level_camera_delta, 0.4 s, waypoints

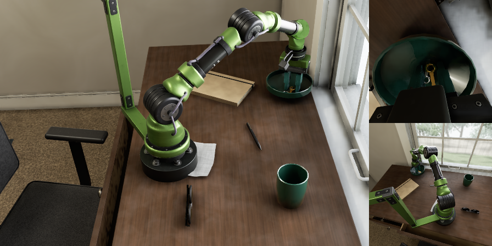R 319 927 1375, 0 100 0, 90 0 -43, 28. Camera 950, -4 61 79, 100 7 0

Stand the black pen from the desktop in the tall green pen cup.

R498481496501500500504
